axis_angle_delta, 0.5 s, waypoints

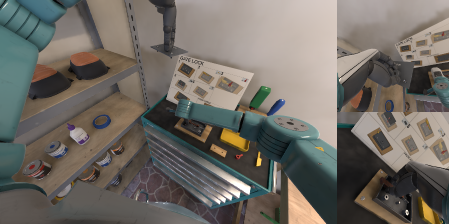R 540 15 36, 5 -2 -100, 94 -34 6, 5, tips 15 32 125, 16 61 126, 7 44 74. L 496 126 424, 0 0 -100, -98 -18 0, 17, tips 14 -29 124, 25 -61 125, 6 -61 125. Base. Camera 107 21 542, 66 18 -73, 26 -97 0

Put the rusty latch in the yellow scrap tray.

right position: 0.0 0.0 0.0; gripper: 0.0; thumb: 0.2 1.9 -0.7; index: 0.3 -1.8 -0.7; middle: 0.0 0.0 -0.7
left position: 0.0 0.0 0.1; gripper: 0.3; thumb: 0.2 -1.6 -0.4; index: -0.1 0.5 -0.2; middle: 0.0 0.9 -0.4
base: 0.0 0.0 0.0
